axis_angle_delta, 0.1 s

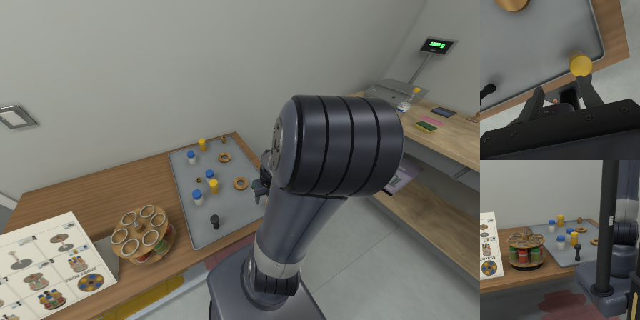R 279 -131 124, 0 1 -100, -16 -99 -1, 56. Base. Camera 13 117 708, 63 -31 -71, -45 -89 0

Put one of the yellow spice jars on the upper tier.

position: 0.3 -3.6 -1.0; rotation: -0.18 0.09 -0.98 5.1
base: 0.0 0.0 0.0
